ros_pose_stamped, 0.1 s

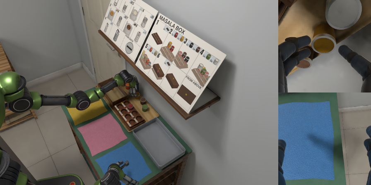R 598 -162 133, 53 21 -82, 37 -93 0, 126, tips 0 -75 146, 12 74 147, -12 74 147. L 776 500 59, 24 -13 -96, 48 88 0, 45, tips 0 32 145, 12 -30 146, -12 -31 146. Base. Camera 554 -700 1343, 14 68 -72, 98 -20 0
right_pose: {position: {x: 0.5978, y: -0.1619, z: 0.1334}, orientation: {x: -0.937, y: -0.178, z: -0.294, w: 0.057}}
right_gripper: {position: 0.1261}
right_thumb: {thumb_x: 0.0000, thumb_y: -0.0749, thumb_z: 0.1456}
right_index: {index_x: 0.0115, index_y: 0.0737, index_z: 0.1467}
right_middle: {middle_x: -0.0115, middle_y: 0.0736, middle_z: 0.1467}
left_pose: {position: {x: 0.7760, y: 0.5001, z: 0.0593}, orientation: {x: 0.245, y: 0.960, z: -0.035, w: 0.133}}
left_gripper: {position: 0.0450}
left_thumb: {thumb_x: 0.0000, thumb_y: 0.0317, thumb_z: 0.1452}
left_index: {index_x: 0.0115, index_y: -0.0303, index_z: 0.1462}
left_middle: {middle_x: -0.0115, middle_y: -0.0305, middle_z: 0.1465}
base: {forward: 0.0000, left: 0.0000, turn_left: 0.000}

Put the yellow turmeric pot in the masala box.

left_pose: {position: {x: 0.7761, y: 0.5001, z: 0.0520}, orientation: {x: 0.245, y: 0.960, z: -0.034, w: 0.134}}
left_gripper: {position: 0.0454}
left_thumb: {thumb_x: 0.0000, thumb_y: 0.0319, thumb_z: 0.1452}
left_index: {index_x: 0.0115, index_y: -0.0305, index_z: 0.1462}
left_middle: {middle_x: -0.0115, middle_y: -0.0307, middle_z: 0.1464}
